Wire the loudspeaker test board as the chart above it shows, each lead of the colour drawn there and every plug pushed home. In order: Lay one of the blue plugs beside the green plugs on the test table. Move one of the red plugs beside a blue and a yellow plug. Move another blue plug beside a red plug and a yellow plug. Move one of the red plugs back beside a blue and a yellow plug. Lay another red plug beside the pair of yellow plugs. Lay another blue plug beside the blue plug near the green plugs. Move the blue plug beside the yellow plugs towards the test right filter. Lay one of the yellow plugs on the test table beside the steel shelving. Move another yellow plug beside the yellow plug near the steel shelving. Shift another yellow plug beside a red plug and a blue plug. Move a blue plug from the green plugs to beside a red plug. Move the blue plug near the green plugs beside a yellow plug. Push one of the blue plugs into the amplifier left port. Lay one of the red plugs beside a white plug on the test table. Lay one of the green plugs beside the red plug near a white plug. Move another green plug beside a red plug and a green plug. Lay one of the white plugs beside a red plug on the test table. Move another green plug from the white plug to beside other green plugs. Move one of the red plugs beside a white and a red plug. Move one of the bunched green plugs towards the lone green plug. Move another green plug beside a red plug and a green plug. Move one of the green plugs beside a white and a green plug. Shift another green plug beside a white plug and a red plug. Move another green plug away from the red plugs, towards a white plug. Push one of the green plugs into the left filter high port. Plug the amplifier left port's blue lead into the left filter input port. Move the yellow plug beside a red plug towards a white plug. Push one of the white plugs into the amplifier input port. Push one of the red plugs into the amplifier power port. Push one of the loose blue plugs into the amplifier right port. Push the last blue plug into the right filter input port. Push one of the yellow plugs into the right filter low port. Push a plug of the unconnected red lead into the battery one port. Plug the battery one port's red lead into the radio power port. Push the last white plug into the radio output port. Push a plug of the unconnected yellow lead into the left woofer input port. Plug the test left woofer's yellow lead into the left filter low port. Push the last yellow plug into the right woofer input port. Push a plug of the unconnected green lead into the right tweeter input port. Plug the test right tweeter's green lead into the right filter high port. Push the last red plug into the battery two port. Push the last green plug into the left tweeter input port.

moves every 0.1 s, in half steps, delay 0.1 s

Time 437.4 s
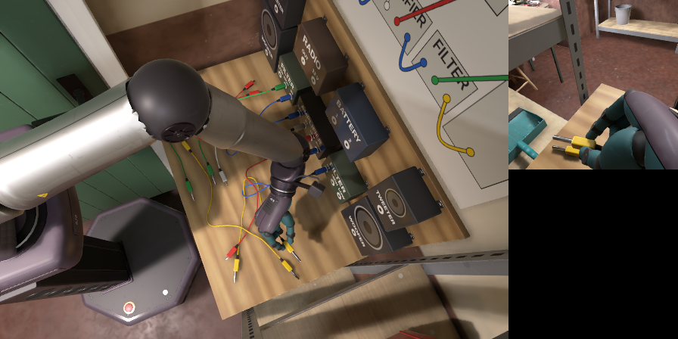C572 R530698266540576450421501438001t516535624i516558626m506545563r490543556l478541551e480589299

R507440516498464500500
R509458518498458500500
R510472519498452498500
R512480521498450498500
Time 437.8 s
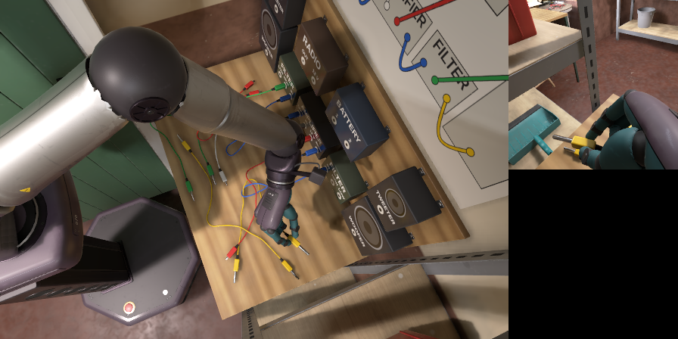C572 R532687268548576456433500426001t516535624i516558626m506545563r490543556l478541551e475578300

R512486523499450496500
R513490525498450498500
R513494525499450496500
R516496524498448498500e474484529
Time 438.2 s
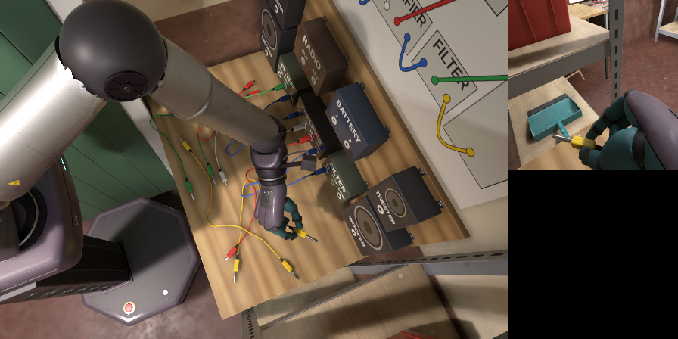C572 R534685273559575470455501411001t516535624i516558626m506545563r490543556l478541551e470573303

R515498526499448496500e474486529
R515498526498448498500e475490530
R515500526501450496500t501512496i502488496
R516502524501450496500t501510497i501490497
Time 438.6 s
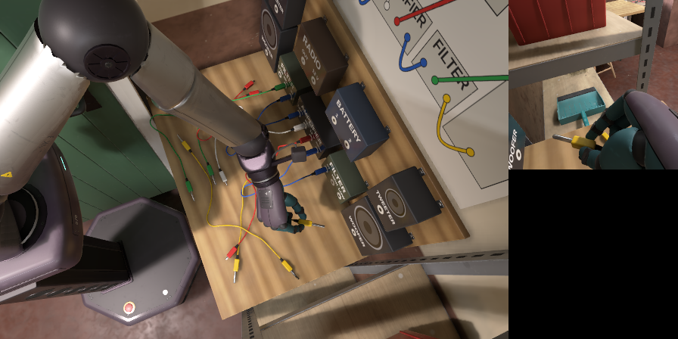C572 R538684277567574487481500402001t516535624i516558626m506545563r490543556l478541551e466570307

R516506522501450496500t501511496i502489496
R516510522500450498500
R516516522500452498500t501511497
R516520522500454498500t502514496i502487496
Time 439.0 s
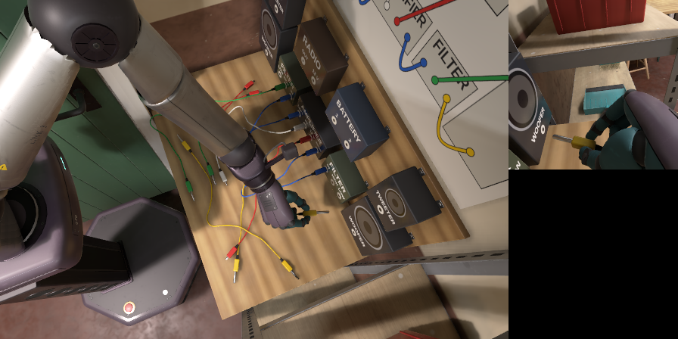C572 R541685282569572506508500400001t516535624i516558625m506545563r490543556l478541551e464570311

R519530518500462498500t502516495i502485495
R521540517500470498500t502518494i503483494
R524548513t502519493i504480492
R524548513500488500500t501513496i502487495
